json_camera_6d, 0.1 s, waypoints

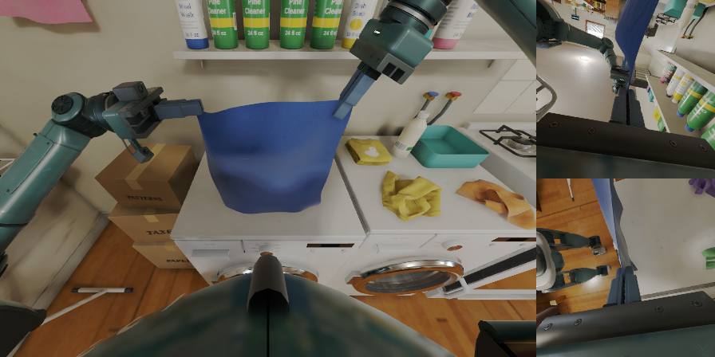R 129 -122 318, -39 65 66, 1 -71 70, 2. L -129 -125 314, 100 -5 -6, 1 -70 71, 2. Base. Head 0 45. Camera 1355, 0 -71 -71
{"right": {"position": [0.129, -0.122, 0.318], "rotation": [-0.921, -0.279, -0.271, 0.008, -0.710, 0.704], "gripper": 0.002}, "left": {"position": [-0.129, -0.125, 0.314], "rotation": [0.079, 0.712, 0.698, 0.006, -0.700, 0.714], "gripper": 0.002}, "base": [0.000, 0.000, 0.000], "head": [0.000, 0.784]}

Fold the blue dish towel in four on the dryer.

{"right": {"position": [0.128, -0.089, 0.292], "rotation": [-0.923, -0.276, -0.267, 0.006, -0.706, 0.708], "gripper": 0.000}, "left": {"position": [-0.129, -0.092, 0.287], "rotation": [0.082, 0.709, 0.700, 0.019, -0.703, 0.711], "gripper": 0.000}, "base": [0.000, 0.000, 0.000], "head": [0.009, 0.783]}
